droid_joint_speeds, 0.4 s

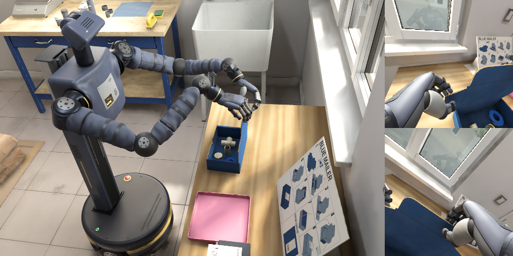R joints 72 3 -55 77 17 -82 50, 698 35 1038, 31 2 -95, 95 6 31, 15, tips 16 33 123, 21 62 125, 4 64 125, -12 62 121, -28 64 109. L joints 49 38 -31 80 67 -58 37, 689 213 948, 8 -66 -75, -99 -11 0, 19, tips 15 -32 123, 21 -66 125, 4 -66 125, -12 -65 122, -27 -67 109. Torso joints 656. Base. Camera 927 -1061 1961, -29 70 -65, 95 31 -9

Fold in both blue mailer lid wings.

[-0.01, 0.00, 0.00, -0.01, 0.00, 0.01, 0.00, 0.91, 0.000, 0.006, 0.004, 0.001, -0.007, 0.003, 0.000, -0.012, 0.000, 0.000, -0.005, 0.000, 0.000, -0.003, 0.000, 0.00, 0.00, 0.00, 0.00, -0.01, 0.00, 0.00, 0.84, -0.001, 0.003, 0.003, 0.000, 0.006, 0.001, 0.000, 0.008, 0.000, 0.000, 0.003, 0.000, 0.000, 0.005, 0.000, 0.000, 0.000, 0.000, 0.000]
